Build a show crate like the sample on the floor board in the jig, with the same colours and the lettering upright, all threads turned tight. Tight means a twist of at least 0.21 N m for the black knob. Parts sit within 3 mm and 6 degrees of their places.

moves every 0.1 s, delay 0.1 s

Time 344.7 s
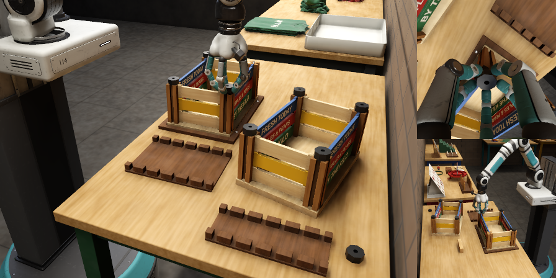C531 R516598491499600499414500551033t500476646i523493647m515520647r485520647l477493647e438469498

R498499499500473500500i499500499m497496500r503496500l505501500
R498499500500491500500t500499500m499500500r503496500l505502500
Rt500502499i496501499m499498499r502499499l502501499
Rt500512494i483505492m492488492r509489492l513505492
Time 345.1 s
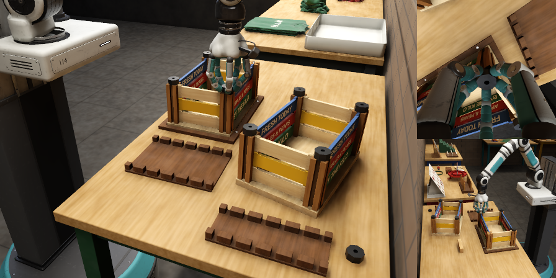C531 R516598491499600499404500529030t500476647i522493647m513519647r487518647l480493647e438469498

Rt500519490i474508486m486480486r513482486l521508486
Ri475508485m486480486l521508486
R498498499500513500500r513482487
R498498499500534500500t500517491i475508485m487480486r513481487l521508487
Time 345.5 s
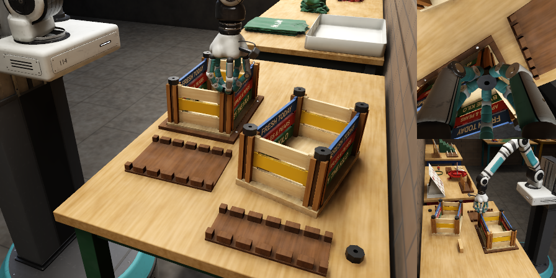C531 R516598491499600499409500543026t500479646i520494647m512518646r488517646l481493646e438469498

R499498499500548500500t500519489i474508483m486478484r514480485l523508485
R499498499500552499500t500521488i471509481m485476482r516478483l526509483
R498498500500552499500t500523486i468510478m483474479r517475480l528510480
R498498500500552500500
